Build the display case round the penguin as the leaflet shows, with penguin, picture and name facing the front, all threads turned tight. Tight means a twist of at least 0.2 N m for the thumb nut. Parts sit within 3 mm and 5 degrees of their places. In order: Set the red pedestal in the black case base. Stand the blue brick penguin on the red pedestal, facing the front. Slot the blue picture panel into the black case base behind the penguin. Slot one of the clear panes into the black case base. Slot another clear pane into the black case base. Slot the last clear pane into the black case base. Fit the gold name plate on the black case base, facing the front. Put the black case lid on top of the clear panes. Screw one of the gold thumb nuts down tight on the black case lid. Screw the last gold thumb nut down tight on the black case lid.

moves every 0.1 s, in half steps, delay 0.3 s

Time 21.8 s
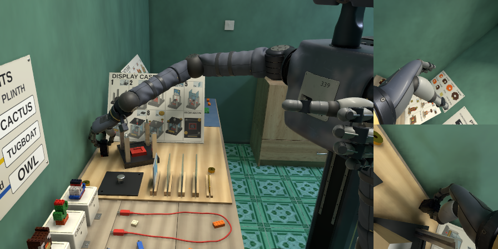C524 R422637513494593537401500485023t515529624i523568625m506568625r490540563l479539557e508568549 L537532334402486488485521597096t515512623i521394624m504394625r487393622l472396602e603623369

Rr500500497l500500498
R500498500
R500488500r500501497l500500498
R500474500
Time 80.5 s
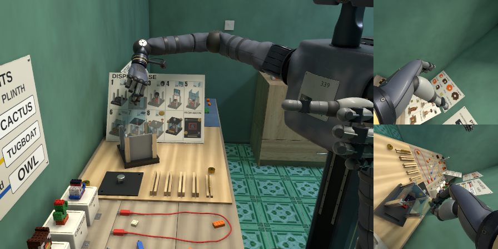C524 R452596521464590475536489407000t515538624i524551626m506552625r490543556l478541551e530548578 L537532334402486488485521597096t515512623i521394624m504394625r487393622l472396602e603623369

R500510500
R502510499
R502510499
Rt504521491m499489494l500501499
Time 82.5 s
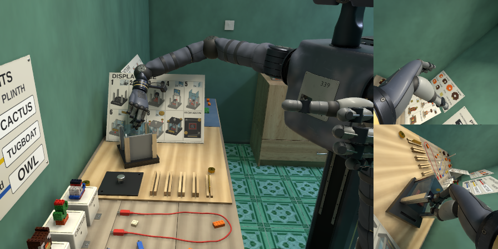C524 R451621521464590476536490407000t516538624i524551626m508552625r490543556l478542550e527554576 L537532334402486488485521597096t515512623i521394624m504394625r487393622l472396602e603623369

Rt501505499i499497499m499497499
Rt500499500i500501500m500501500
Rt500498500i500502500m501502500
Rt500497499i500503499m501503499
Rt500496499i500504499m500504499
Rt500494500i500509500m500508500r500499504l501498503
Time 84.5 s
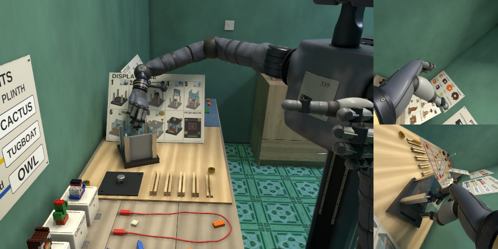C524 R452619521465591476537490408041t515519624i524575625m506575625r490541566l478539559e527553576 L537532334402486488485521597096t515512623i521394624m504394625r487393622l472396602e603623369

R548462458510440490500t500494500m500505500
R550472454512438489500
R552478453515436490500
R552488453516436491500
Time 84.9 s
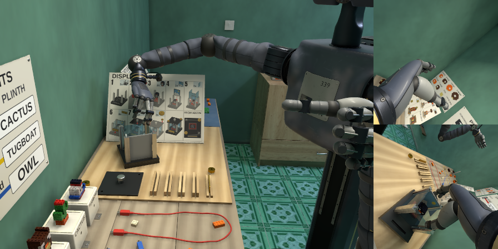C524 R461610514480594471567491426082t515499624i524596625m506596625r490541566l478539559e522550570 L537532334402486488485521597096t515512623i521394624m504394625r487393622l472396602e603623369

R554498452515436494500e460480444
R554508452516438496500
R554512452517438498500
R554520452515438499500
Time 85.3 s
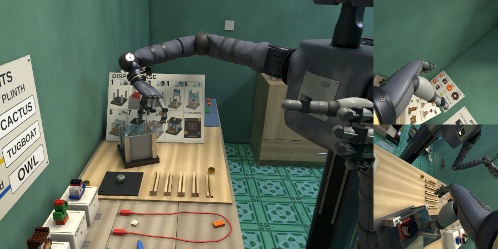C524 R473607504498597477593493463083t515498624i524596625m506596625r490541566l478539559e514547560 L537532334402486488485521597096t515512623i521394624m504394625r487393622l472396602e603623369

R554524452514438501500e470494441
R554528452515438503500e472492438
R555530451515438506500e474490432
R558536452514438508500
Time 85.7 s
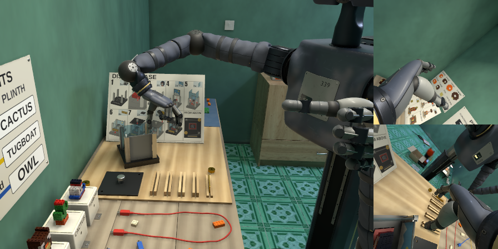C524 R484611494507599490600494508083t515498624i524596625m506596625r490541566l478539559e507545548 L537532334402486488485521597096t515512623i521394624m504394625r487393622l472396602e604623369

R556536453512438509500
R557540455512438509500
R557542455510438510500e484502422
R559544454508440511500e488504415
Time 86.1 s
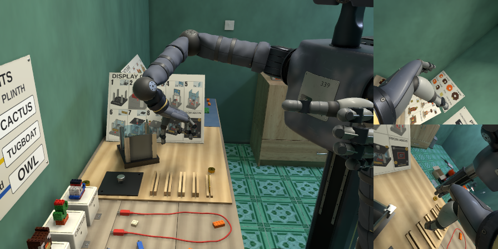C524 R496619484503600503585496552083t515498624i524596625m506596625r490541566l478539559e502544534 L537532334402486488485521597096t515512623i521394624m504394625r487393622l472396602e603623369

R559542454508440514500e492506411
R558542457506438515500e497514408
R558542457503438514500e503514409
R555540458501442513500e509516408
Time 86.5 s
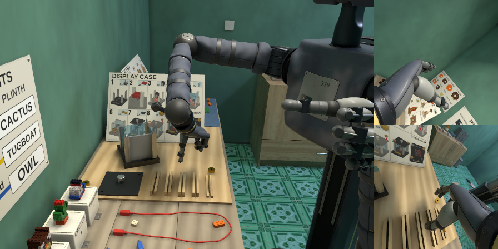C524 R508628475491599509554498584083t515498624i524596625m506596625r490541566l478539559e499546516 L537532334402486488485521597096t515512623i521394624m504394625r487393622l472396602e604623369

R549534464501450513500
R537526475499464510500
R522516486498476505500
R511508494499488503500
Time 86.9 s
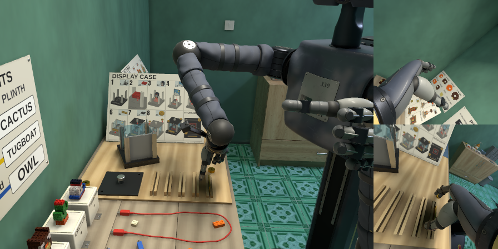C524 R519636466477597504514499599083t515498624i524596625m506596625r490541566l478539559e501549497 L537532334402486488485521597096t515512623i521394624m504394625r487393622l472396602e603623369

hold
R500500500
hold
hold
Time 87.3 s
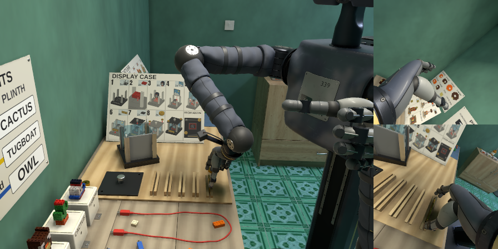C524 R522639464474597500502500600083t515498624i524596625m506596625r490541566l478539559e502551492 L537532334402486488485521597096t515512623i521394624m504394625r487393622l472396602e603623369

hold
Rm500499500
Rt500497500i498503500m499486498
Rt500494500i495507500m499461482
Rt500492499i493508499m499454463
Rt500493499i494506498m501465458
Ri498502499m501486471
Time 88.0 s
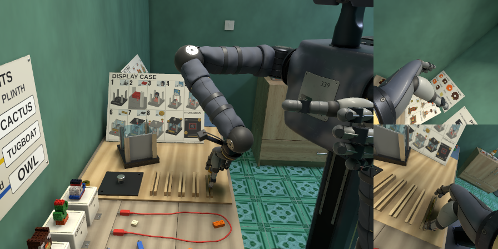C524 R522639464474597500503500600081t515496624i522598625m506587624r490541566l478539559e502551492 L537532334402486488485521597096t515512623i521394624m504394625r487393622l472396602e603623369

Ri498501499m501496488
Rm500499494
Ri499503499m500500495
R500506500501500502500t500508501i500496500
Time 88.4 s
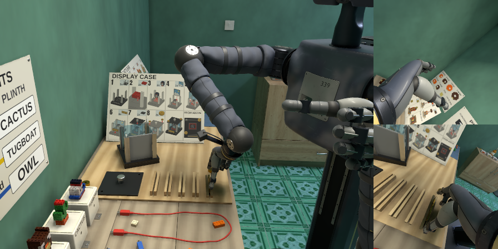C524 R522639464474597500503500600071t515488623i516603625m506544580r490541566l478539559e502550492 L537532334402486488485521597096t515512623i521394624m504394625r487393622l472396602e603623369

R499516503501500506500t500510501
R499524503499500507500t500508501i500494501
R501526502500500504500t500505501i500495501e500526496
R501522502t500501500i500498500e499528503
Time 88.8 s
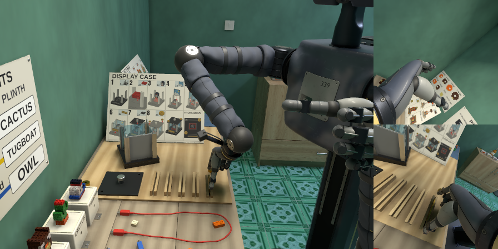C524 R522640464473596501503500600065t515492624i515600625m506544574r490541566l478539559e502552491 L537532334402486488485521597096t515512623i521394624m504394625r487393622l472396602e603623369

Re497524511
R500502500
hold
hold
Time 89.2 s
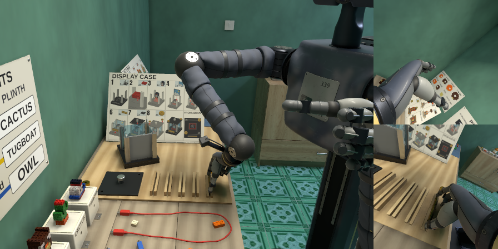C524 R522644464470596501503500600056t515499625i515595626m506544574r490541566l478539559e502557491 L537532334402486488485521597096t515512623i521394624m504394625r487393622l472396602e604623369

R500500504499500498500
R501500511498500496500t500505500i500495500
R501500513500500496500t500511500i500494500
R500500512t500505500i500494500
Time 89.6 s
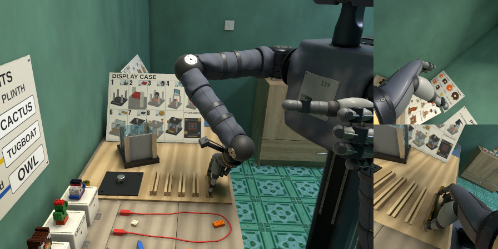C524 R522645464470596501503500600057t515498624i515595625m506544574r490541566l478539559e502557492 L537532334402486488485521597096t515512623i521394624m504394625r487393622l472396602e604623369

R499500507499500498500t500505500i500494500
Ri500497500
Rt500507500i500494500m500500499r500500499l501500499
Rt500512500i500490500m500500497r500500497l501500497
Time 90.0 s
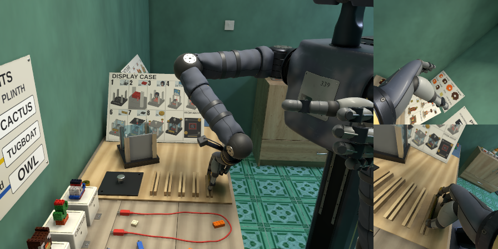C524 R522645466473596501503500600046t515505624i515589625m506544574r490541566l478539559e501557494 L537532334402486488485521597096t515512623i521394624m504394625r487393622l472396602e604623369

Rt500513500i500488500
Rt501513500i501487500m500500497r500500497
Rm500500497r500500497l500500498
Rm500500497l501500498
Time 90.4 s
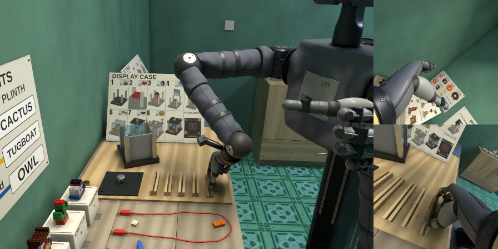C524 R522645467473596500503501600044t515507624i515588625m506544572r490541564l479539557e501557495 L537532334402486488485521597096t515512623i521394624m504394625r487393622l472396602e604623369

R500498500m500500497r500500497l501501498
R500488500m500500497r500500497l500501498
R501476502
R496460505500508500500m500500497r500501497l500500498
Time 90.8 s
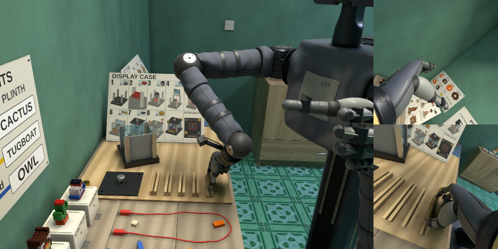C524 R522645466473596500503501600043t515507625i515587625m506544568r490540561l479540555e501557495 L537532334402486488485521597096t515512623i521394624m504394625r487393622l472396602e604623369

R489450508500520500500
R480454513500536500500m500500497l500501498
R470464521502552499500
R466472525502560499500m500501498r499501499
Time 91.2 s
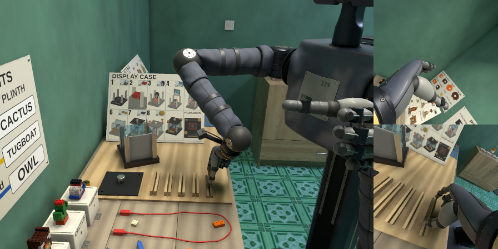C524 R521637467473596502509501600044t515507625i516587625m506544565r490541557l479540552e500552498 L537532334402486488485521597096t515512623i521394624m504394625r487393622l472396602e604623369

R464476526500562500500
R464476526500564500500
R464476526500564500500e500492555
R464476526501562502500e503488551
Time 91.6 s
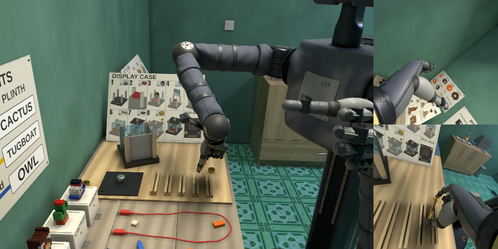C524 R514630473477596513549500587044t515507625i516587625m506545562r490542556l478541551e499550510 L537532334402486488485521597096t515512623i521394624m504394625r487393622l472396602e604623369

R464476526501562502500e505488554
R463476527500562500500
R463476527500562500500
R464476529500562500500
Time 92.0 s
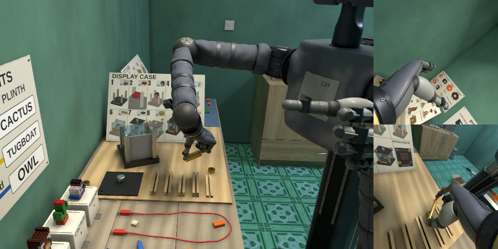C524 R507625479485596523583500555044t515507625i516587625m506545562r490542556l478541551e500548522 L537532334402486488485521597096t515512623i521394624m504394625r487393622l472396602e603623369

R464476529500562500500e513496557
R464476526500562500500e514490550
R464476526500562500500
R464476529500562500500
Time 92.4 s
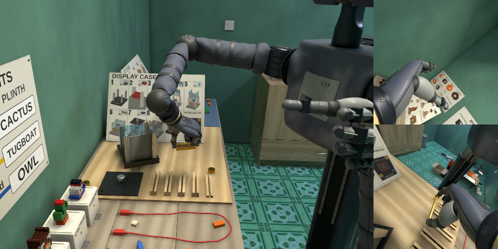C524 R499620485497596527599500511044t515507625i516587625m506545562r490542556l478541551e502548534 L537532334402486488485521597096t515512623i521394624m504394625r487393622l472396602e603623369

R463476532500562500500
R463476532501562502500e521496550
R462478530501562502500e525492550
R464478529498562501500e524496548
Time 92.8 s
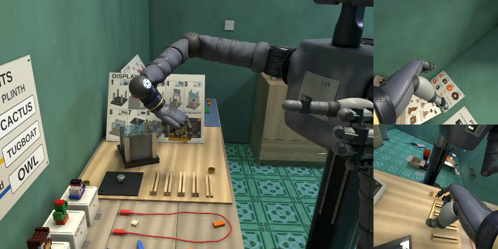C524 R492614491510596525594500465044t515507625i516587625m506545562r490542556l478541551e505547545 L537532334402486488485521597096t515512623i521394624m504394625r487393622l472396602e604623369

R463480532498562501500e528500551
R461480533501562502500e529500548
R464484534500562500500e530502547
R463484532500562500500e532504546
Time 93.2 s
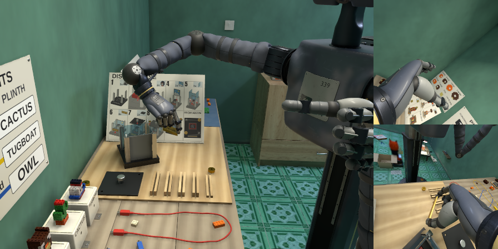C524 R484610497519596518568500427044t515507625i516587625m506545562r490542556l478541551e511546556 L537532334402486488485521597096t515512623i521394624m504394625r487393622l472396602e604623369

R463486532501560502500e533502543
R465486531501558502500e534500541
R465488533500556500500e532504537
R464490534498556501500e535508538
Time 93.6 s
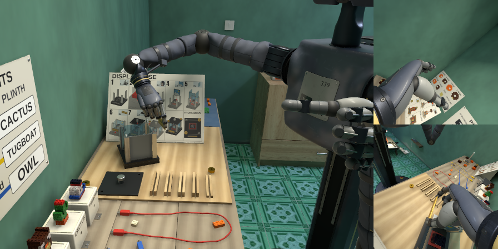C524 R476606504525596508528501404044t515507625i516587625m506545562r490542556l478541551e518547565 L537532334402486488485521597096t515512623i521394624m504394625r487393622l472396602e604623369

R462492535499558503500e536506537
R464492534501558502500e534506534
R464494534500558500500e529506528
R462496535500556500500
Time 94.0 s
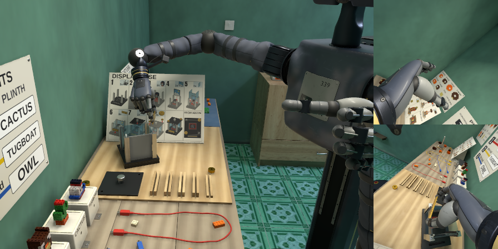C524 R468604511526596497485500401044t515507625i516587625m506545562r490542556l478541551e525548573 L537532334402486488485522597096t515512623i521394624m504394625r487393622l472396602e604623369

R460498536501556502500
R462498535501558502500
R462500535501558502500
R462502535501558502500
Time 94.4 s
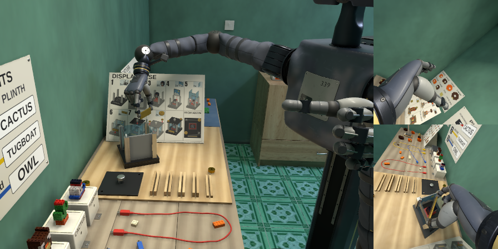C524 R460603518523596486446501416044t515507625i516587625m506545562r490542556l478541551e531549579 L537532334402486488485521597096t515512623i521394624m504394625r487393622l472396602e604623369

R463506532501556502500
R468526529500548500500
R476550522500538500500
R487568514501522502500
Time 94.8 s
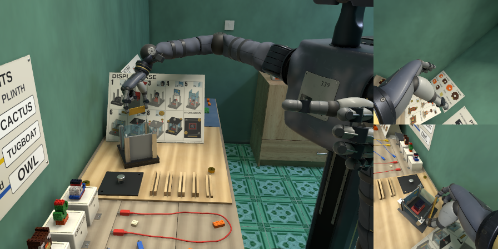C524 R451604525514597479416501446044t515507625i516587625m506545562r490542556l478541551e536551582 L537532334402486488485521597096t515512623i521394624m504394625r487393622l472396602e604623369

R496574505501508502500
R500576500
R500578500
R500576500
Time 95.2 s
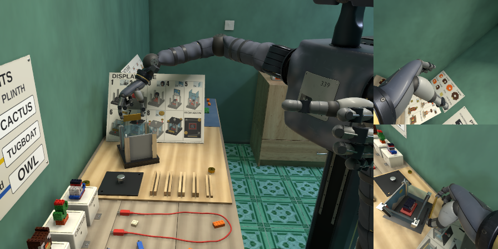C524 R448617528510597476407500463044t515507625i516587625m506545562r490542556l478541551e536553582 L537532334402486488485521597096t515512623i521394624m504394625r487393622l472396602e604623369

R500568500
R501550502
R501532502
R500514500
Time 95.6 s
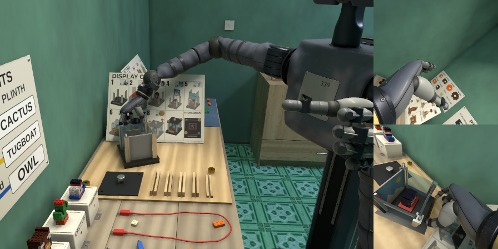C524 R448633528510597477407501462044t515507625i516587625m506545562r490542556l478541551e531555579 L537532334402486488485521597096t515512623i521394624m504394625r487393622l472396602e604623369

R500504500
hold
R502502499
hold
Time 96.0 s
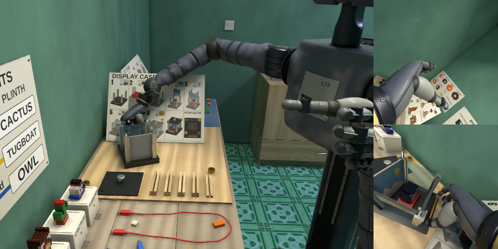C524 R448637528510597477407500462044t515507625i516587625m506545562r490542556l478541551e530556578 L537532334402486488485521597096t515512623i521394624m504394625r487393622l472396602e604623369

R500500500
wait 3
R501502502497502499500
R499506503495502498500
R499510503
R500510500
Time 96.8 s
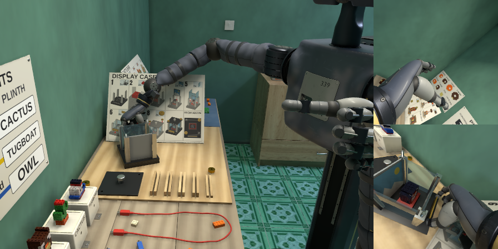C524 R448638528510597476407500463044t515507625i516587625m506545562r490542556l478541551e530556578 L537532334402486488485521597096t515512623i521394624m504394625r487393622l472396602e604623369

R500508500
R500508500
hold
hold
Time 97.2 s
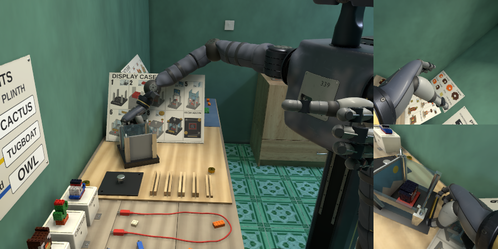C524 R448640529510596474407500463044t515507625i516587625m506545562r490542556l478541551e530557578 L537532334402486488485521597096t515512623i521394624m504394625r487393622l472396602e604623369

hold
Rt501506500i500494500
Rt499500500i500499500
Rt500498500i500502500
Rt500497500i500503500
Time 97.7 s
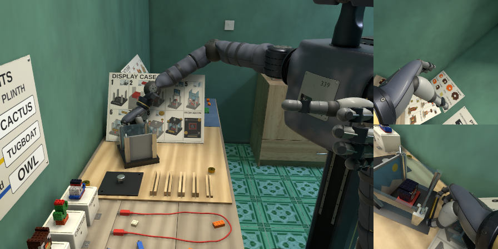C524 R448640529510596474407500463044t515507625i516587625m506545562r490542556l478541551e530557578 L537532334402486488485521597096t515512623i521394624m504394625r487393622l472396602e604623369

Rt500497500i500504500
Rt500494500i500506500m500499503r500499502l500499501
Rm500499506l501497503
Ri500502500r500499506l501498505
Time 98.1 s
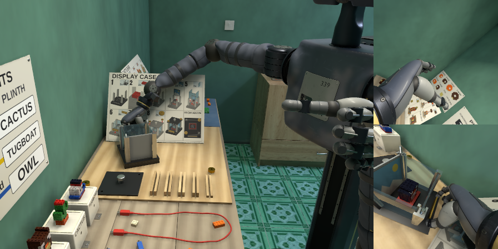C524 R448640529510596474407500463048t515504625i515590625m506545562r490542556l478541551e530557578 L537532334402486488485521597096t515512623i521394624m504394625r487393622l472396602e604623369

Rm500500506r500499504l500499503
Rm500500506l500500502
Rm500500505r500500502l500500502
Rm500500503
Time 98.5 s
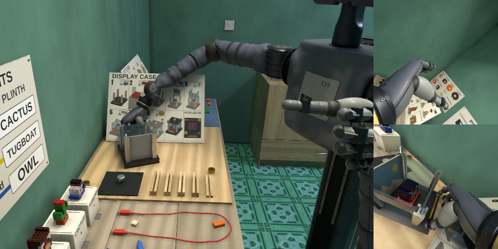C524 R448640529510596474407500463055t515499625i515595625m506544568r490541561l479539555e530557578 L537532334402486488485521597096t515512623i521394624m504394625r487393622l472396602e604623369

Rr500500502
Rm500500501r500500502l501500502
Rr500500502
R500492500r500500502
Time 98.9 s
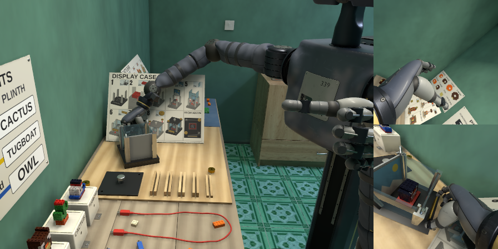C524 R448640529510596474407500463055t515499625i515595625m506544574r490540564l478539558e530557578 L537532334402486488485521597096t515512623i521394624m504394625r487393622l472396602e604623369

R500482500l500500501
R502460499t500508500i500491500
R500434500t500511500i500487500
R500412500t500511500i500488500
R500396500t500510500i500490500
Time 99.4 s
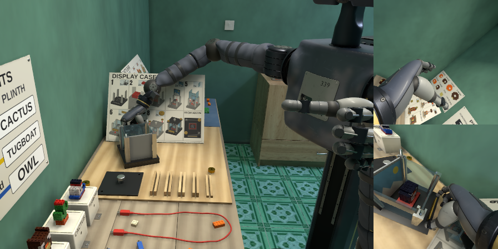C524 R448636529510596474407500463053t515501625i515593625m506544574r490540566l479539559e531556579 L537532334402486488485521597096t515512623i521394624m504394625r487393622l472396602e604623369

R500394484505500502500t500508500i500495500
R502402458514498504500t500502500i500496500
R502426428523496508500t500502500
R501458402529494511500t500499500e456470465
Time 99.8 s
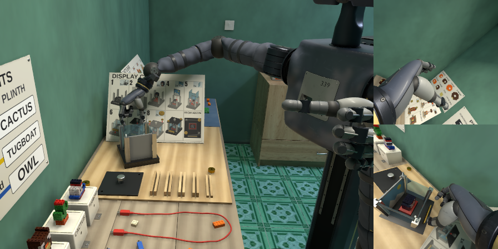C524 R448616528509597476407500464032t515514625i515578625m506544574r490540566l478539560e536553582 L537532334402486488485522597096t515512623i521394624m504394625r487393622l472396602e604623369

R502490387533492514500t500505499i500494499m500500499r500500499l500501499e440464449
R503514384535492515500t500501500i500498500m500499500r500500501l501500500
R503536389534494516500t500506499i500495499m500500499r500500499l501500499
R503552393531494515500t499500500i500503500m500500501r500500501l500500501
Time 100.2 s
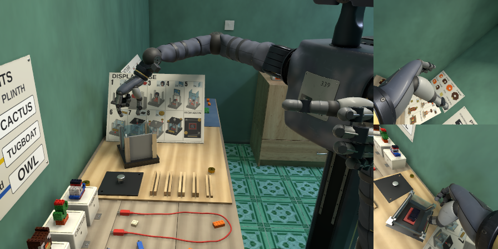C524 R448605509502600496408500460029t515516625i515576625m506544574r490540566l478539559e528548576 L537532334402486488485521597096t515512623i521394624m504394625r487393622l472396602e603623369

R503560398528494514500t500499500
R502564401528494514500
R503566405529494516500t500499500e440508378
R504566407528496517500
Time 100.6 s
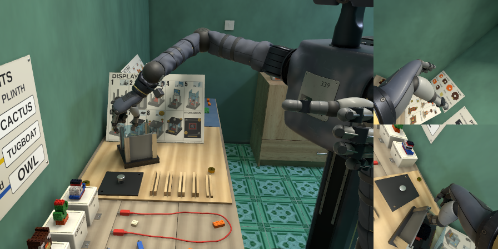C524 R448615487491598519410501456026t515518624i515575625m506544574r490540566l478539560e512545557 L537532334402486488485521597096t515512623i521394624m504394625r487393622l472396602e603623369

R504562420521496513500
R503562443516496509500
R501554470510498506500
R500540488
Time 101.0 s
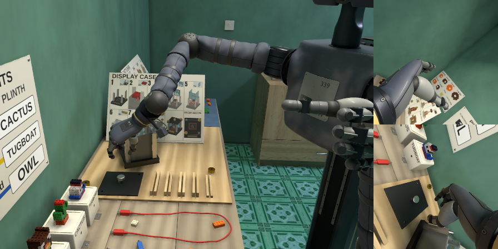C524 R448629468480591537412500452028t515517624i515576625m506544575r490540566l478539560e501549532 L537533334402486488485521597096t515512623i521394624m504394625r487393622l472396602e603623369

R499524498
hold
hold
hold
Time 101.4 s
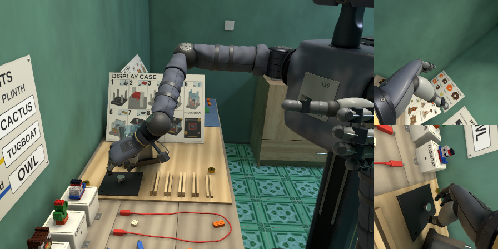C524 R448638465478588541412500452028t515517624i515576625m506544575r490540566l478539560e500554524 L537532334402486488485521597096t515512623i521394624m504394625r487393622l472396602e603623369

hold
R501510502500498500500
R501520502t500504500i500497500e500504496
R501526502500498500500t500512500i500489500
R502522499
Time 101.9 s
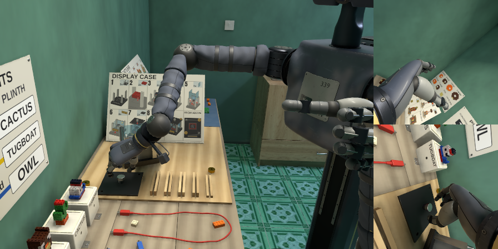C524 R448639464477588541413500451028t515517624i515576625m506544575r490540566l478539560e500555524 L537532334402486488485521597096t515512623i521394624m504394625r487393622l472396602e603623369

R503516501t500510500i500490500
Rt500504499i500496499m500500499r500500499l501500499
Rt501510497i501490497m500500497r500500497l501500497
Rt502518494i503483494
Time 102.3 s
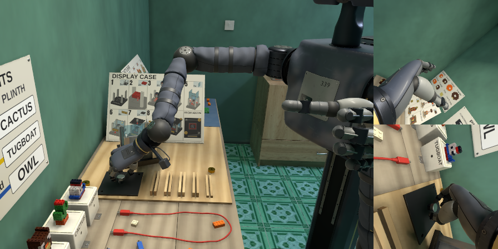C524 R448643465477588541413500450012t515528624i515566625m506544575r490540566l478539560e499557523 L537533334402486488485521597096t515512623i521394624m504394625r487393622l472396602e604623369

Rt502519494i503482494m500500497r500500497l501500497
Rt502519494i503482494m500500497r500500497l501500497
Rm500500497
Ri502482494m500500497r500500497l500500498
R500498500m500500497r500500497l500500498
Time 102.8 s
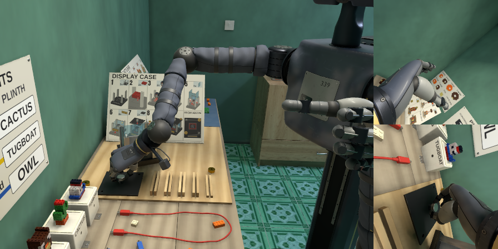C524 R448644465477588541413500450009t515530624i516565624m506544571r490540563l479539556e499557523 L537532334402486488485521597096t515512623i521394624m504394625r487393622l472396602e604623369

R500490500
R498476501m500500497r500501497l500501498
R500450500
R502426499m500500497e503460519
